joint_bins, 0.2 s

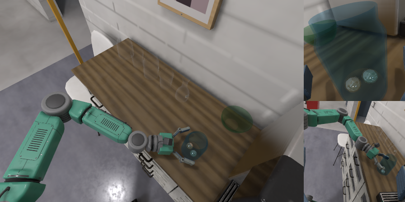R joints 95 67 130 125 145 49 -24, 323 -161 352, 5 98 -21, 100 -3 6, 116. L joints 90 57 79 118 -3 26 92, 609 180 67, 81 -56 -16, -57 -82 0, 116. Torso joints 219. Base. Camera 371 100 698, 30 46 -84, 82 -57 -1

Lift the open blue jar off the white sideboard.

128 128 128 128 128 128 128 255 126 120 129 119 127 127 129 255 128 128 128 128
